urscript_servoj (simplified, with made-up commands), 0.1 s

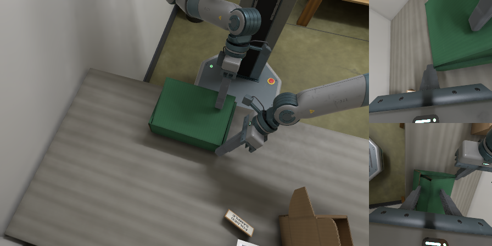R joints 12 15 -46 118 -3 -96 -41, 502 -77 924, 48 -1 -88, 88 -2 48, 63. L joints 65 19 -112 80 33 -23 0, 667 -33 879, 41 -51 -76, -87 2 -49, 0. Torso joints 935. Base. Camera 921 -75 1686, -36 -12 -92, -29 96 0
right: servoj([0.2042, 0.2571, -0.8101, 2.0575, -0.0532, -1.6781, -0.7134])
right: rq_move(130)
left: servoj([1.1346, 0.3389, -1.9496, 1.3932, 0.5806, -0.3974, 0.0063])
left: rq_move(255)
set_torso([0.935])
set_base([0.000, 0.000, 0.0000])

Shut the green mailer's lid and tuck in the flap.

right: servoj([0.2064, 0.2466, -0.7981, 2.0561, -0.0075, -1.7294, -0.7229])
right: rq_move(95)
left: servoj([1.1335, 0.3399, -1.9480, 1.3959, 0.5776, -0.4009, 0.0075])
set_base([0.000, 0.000, 0.0002])
